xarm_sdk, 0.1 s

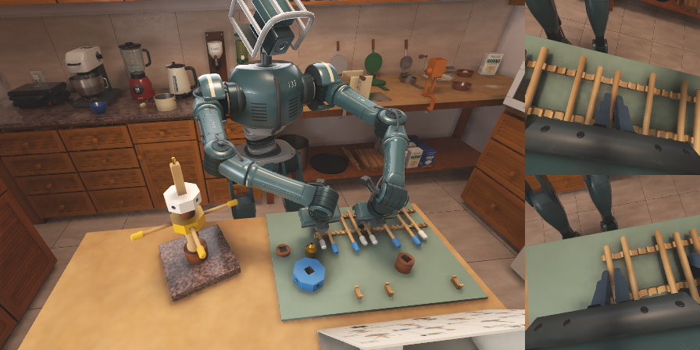R 451 17 29, -45 20 -87, 21 97 11, 9. L 484 169 28, -48 10 -87, 22 98 0, 9. Base. Camera 1004 -323 655, -79 24 -56, 31 95 -3
right.set_servo_cartesian([451.0, 16.6, 29.2, 172.5, -28.8, 171.5])
right.set_gripper_position(67)
left.set_servo_cartesian([484.0, 168.9, 27.6, -179.8, -29.3, 167.3])
left.set_gripper_position(68)
base.move(0.0, 0.0, 0.0)

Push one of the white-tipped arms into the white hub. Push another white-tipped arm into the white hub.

right.set_servo_cartesian([451.0, 16.6, 41.2, 172.5, -28.8, 171.5])
right.set_gripper_position(3)
left.set_servo_cartesian([484.0, 168.9, 35.6, -179.8, -29.3, 167.3])
left.set_gripper_position(0)
base.move(0.0, -0.1, 0.0)
